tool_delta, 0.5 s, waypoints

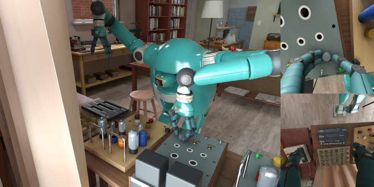R -218 198 1118, 0 100 0, 75 0 -66, 126, tips 0 -75 146, 12 74 147, -12 74 147. L 168 442 696, 0 100 -3, -63 2 77, 27, tips 0 22 146, 12 -21 147, -12 -22 147. Base. Camera 520, 0 36 93, 100 -1 0

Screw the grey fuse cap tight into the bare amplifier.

R500500500 L501499501501498383501t500500500i500500500m500500500
